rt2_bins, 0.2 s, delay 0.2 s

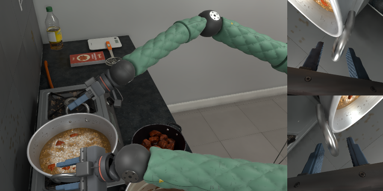R 1178 -160 130, 89 12 -44, 13 86 50, 46. L 1224 138 131, 84 -37 -40, 13 85 -51, 46. Camera 1139 615 704, -22 -78 -59, -96 27 0

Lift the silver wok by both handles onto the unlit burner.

0 128 128 128 127 126 128 254 128 128 128 127 129 128 255
